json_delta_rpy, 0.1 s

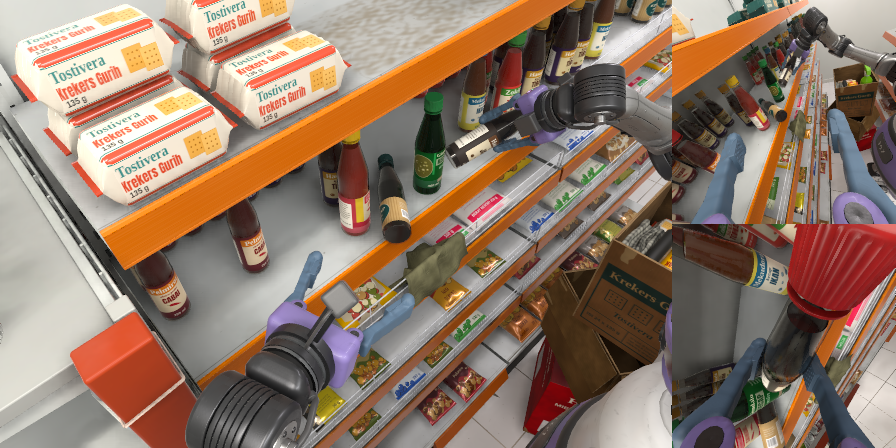R 524 -240 1394, 73 0 -68, -68 0 -73, 43. L 384 236 1507, 35 -88 -31, -94 -33 -11, 100. Camera 138 440 1952, 55 -41 -73, -66 -75 -7

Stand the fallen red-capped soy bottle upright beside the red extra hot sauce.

{"right": {"position": {"x": -7.1, "y": 10.3, "z": 4.1}, "rotation": {"roll": -3.1, "pitch": -0.1, "yaw": 5.4}, "grip": 0.34}}
